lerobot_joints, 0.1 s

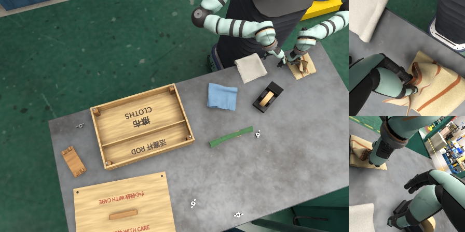R joints 19 57 -19 128 86 -84 29, 387 -211 1003, 0 0 -100, 71 71 0, 60, tips 13 3 105, 18 76 105, 4 76 105. L joints 58 6 -63 81 88 -123 21, 383 -29 906, 16 67 -73, 5 73 68, 0, tips 13 -31 105, 19 -40 105, 3 -40 105. Torso joints 339. Base. Camera 842 -850 2091, -29 10 -95, 31 95 1
{"right_j1.pos": 19.3, "right_j2.pos": 57.3, "right_j3.pos": -19.5, "right_j4.pos": 127.9, "right_j5.pos": 85.6, "right_j6.pos": -83.7, "right_j7.pos": 28.8, "right_grip.pos": 74, "right_thumb_x.pos": 12.7, "right_thumb_y.pos": 3.3, "right_thumb_z.pos": 104.6, "right_index_x.pos": 17.7, "right_index_y.pos": 75.8, "right_index_z.pos": 105.4, "right_middle_x.pos": 3.8, "right_middle_y.pos": 75.5, "right_middle_z.pos": 105.2, "left_j1.pos": 57.7, "left_j2.pos": 5.6, "left_j3.pos": -63.5, "left_j4.pos": 80.9, "left_j5.pos": 87.7, "left_j6.pos": -123.2, "left_j7.pos": 21.1, "left_grip.pos": 0, "left_thumb_x.pos": 12.7, "left_thumb_y.pos": -31.4, "left_thumb_z.pos": 105.0, "left_index_x.pos": 19.3, "left_index_y.pos": -40.4, "left_index_z.pos": 105.0, "left_middle_x.pos": 2.6, "left_middle_y.pos": -40.3, "left_middle_z.pos": 104.7, "t1.pos": 338.6, "forward.pos": 0.0, "left.pos": 0.0, "turn_left.pos": 0.0}

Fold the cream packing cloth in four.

{"right_j1.pos": 19.3, "right_j2.pos": 57.2, "right_j3.pos": -19.5, "right_j4.pos": 127.8, "right_j5.pos": 85.6, "right_j6.pos": -83.7, "right_j7.pos": 28.8, "right_grip.pos": 74, "right_thumb_x.pos": 12.8, "right_thumb_y.pos": 3.3, "right_thumb_z.pos": 104.6, "right_index_x.pos": 17.8, "right_index_y.pos": 75.3, "right_index_z.pos": 105.4, "right_middle_x.pos": 3.9, "right_middle_y.pos": 75.5, "right_middle_z.pos": 105.2, "left_j1.pos": 57.8, "left_j2.pos": 6.4, "left_j3.pos": -63.6, "left_j4.pos": 82.9, "left_j5.pos": 89.9, "left_j6.pos": -124.8, "left_j7.pos": 27.3, "left_grip.pos": 0, "left_thumb_x.pos": 14.9, "left_thumb_y.pos": -50.4, "left_thumb_z.pos": 97.6, "left_index_x.pos": 16.0, "left_index_y.pos": -28.7, "left_index_z.pos": 99.7, "left_middle_x.pos": 4.0, "left_middle_y.pos": -35.6, "left_middle_z.pos": 102.2, "t1.pos": 338.6, "forward.pos": -0.1, "left.pos": 0.0, "turn_left.pos": 0.0}
